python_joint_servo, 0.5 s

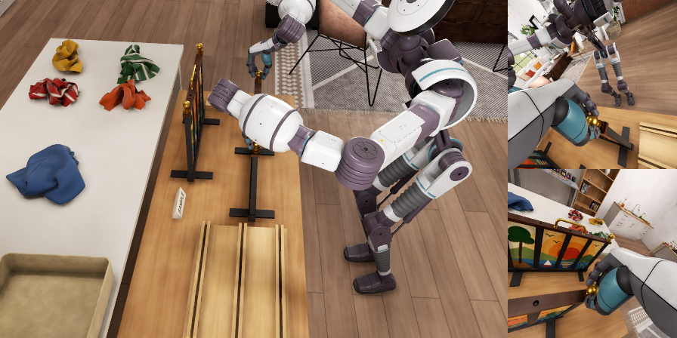R joints 145 52 -111 129 71 -97 117, 624 -220 395, 0 2 -100, 73 -68 -1, 17, tips 21 39 153, 34 77 154, 9 76 154. L joints 119 44 -83 84 127 -106 -99, 690 215 395, 1 -1 -100, 84 54 0, 17, tips 21 -39 153, 34 -78 154, 9 -76 154. Torso joints 440. Base. Camera 884 1495 1453, -11 -73 -67, -99 11 4
right.servo_j([2.529, 0.911, -1.933, 2.254, 1.244, -1.685, 2.036])
right.gripper.move(0.017)
right.move_thumb(0.021, 0.039, 0.153)
right.move_index(0.034, 0.077, 0.154)
right.move_middle(0.009, 0.076, 0.154)
left.servo_j([2.069, 0.767, -1.446, 1.472, 2.219, -1.851, -1.733])
left.gripper.move(0.017)
left.move_thumb(0.021, -0.039, 0.153)
left.move_index(0.034, -0.078, 0.154)
left.move_middle(0.009, -0.076, 0.154)
torso.move(0.440)
base.move(0.000, 0.000, 0.000)

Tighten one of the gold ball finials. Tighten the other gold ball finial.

right.servo_j([2.528, 0.828, -1.931, 2.195, 1.358, -1.821, 2.285])
right.gripper.move(0.003)
right.move_thumb(0.024, 0.059, 0.147)
right.move_index(0.032, 0.067, 0.151)
right.move_middle(0.009, 0.067, 0.151)
left.servo_j([2.155, 0.713, -1.565, 1.449, 2.228, -1.953, -1.963])
left.gripper.move(0.003)
left.move_thumb(0.024, -0.058, 0.147)
left.move_index(0.032, -0.067, 0.151)
left.move_middle(0.009, -0.068, 0.151)
torso.move(0.436)
